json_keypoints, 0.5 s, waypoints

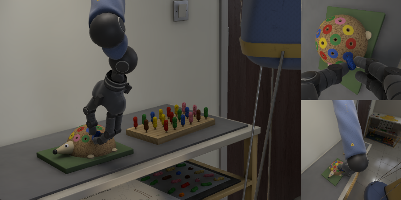R 618 -148 905, 44 -23 -87, -80 34 -49, 9, tips 0 -14 177, 15 14 178, -15 20 178. Base. Camera 55 1146 1357, 28 -93 -25, -96 -28 -3
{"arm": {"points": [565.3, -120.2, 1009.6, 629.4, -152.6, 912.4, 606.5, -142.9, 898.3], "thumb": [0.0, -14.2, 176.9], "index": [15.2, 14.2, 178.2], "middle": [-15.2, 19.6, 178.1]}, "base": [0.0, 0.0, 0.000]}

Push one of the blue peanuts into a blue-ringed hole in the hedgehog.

{"arm": {"points": [552.1, -118.0, 1029.2, 619.2, -150.6, 933.4, 589.3, -137.7, 915.3], "thumb": [0.0, -18.7, 177.2], "index": [15.2, 19.5, 178.5], "middle": [-15.2, 22.5, 178.1]}}
